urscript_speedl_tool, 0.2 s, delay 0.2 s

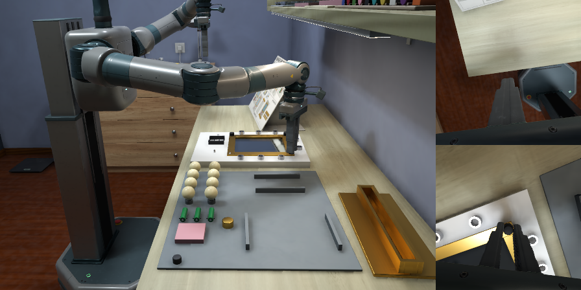R 239 463 1155, 0 100 0, -55 0 -84, 18. L -65 211 1751, 0 100 0, -5 0 -100, 0. Base. Camera 512, -1 36 93, 100 3 0

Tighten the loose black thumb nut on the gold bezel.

speedl(in_tool([0.000, 0.000, 0.000, 0.01, 0.00, 2.12]), a=5) # right
rq_move(233) # right
speedl(in_tool([0.000, 0.000, 0.000, 0.00, 0.00, 0.00]), a=5) # left
rq_move(255) # left
set_base([0.000, 0.000, 0.00])
